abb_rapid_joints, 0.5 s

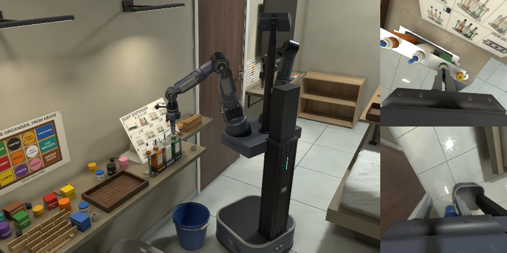R joints 34 15 8 95 -22 63 70, 401 -440 196, 0 0 -100, -100 -4 0, 55. L joints -30 -7 -92 105 -19 58 -12, 174 553 189, -1 0 -100, 68 -73 -1, 6. Torso joints 580. Base. Camera -1305 1409 982, 76 -50 -41, -56 -83 -2
T_ROB_R: MoveAbsJ [33.7,15.1,8.2,94.5,-22.3,63.1,70.4], vmax, fine, tool0;
T_ROB_R: g_MoveTo 55.1;
T_ROB_L: MoveAbsJ [-29.8,-6.8,-91.9,105.2,-19.1,57.6,-12.1], vmax, fine, tool0;
T_ROB_L: g_MoveTo 6.3;
Set_torso [579.9];
Set_base [0.0,0.0,0.0];

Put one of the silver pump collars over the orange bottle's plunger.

T_ROB_L: MoveAbsJ [-27.1,-6.1,-89.7,105.2,-18.2,57.7,-12.9], vmax, fine, tool0;
T_ROB_L: g_MoveTo 19.3;
Set_base [0.2,0.0,0.0];
